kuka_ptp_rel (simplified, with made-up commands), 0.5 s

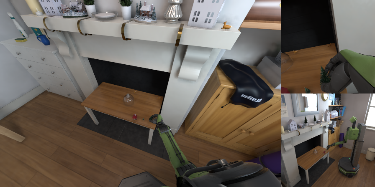R joints 4 10 68 -17 71, 564 -235 65, 55 45 -71, 64 -77 0, 24, tips 15 25 124, 24 63 126, 7 65 126, -10 41 59. Torso joints 565. Base. Head -14 45. Camera 129 -20 853, 69 -17 -70, -25 -97 0

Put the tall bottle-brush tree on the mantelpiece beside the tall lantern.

PTP_REL {A1 0.22, A2 -0.07, A3 -0.81, A4 0.58, A5 -0.08}
GRIP(9.2)
SET_ring({ring_x 0.0, ring_y 1.0, ring_z 0.1})
SET_torso({t1 23.4})
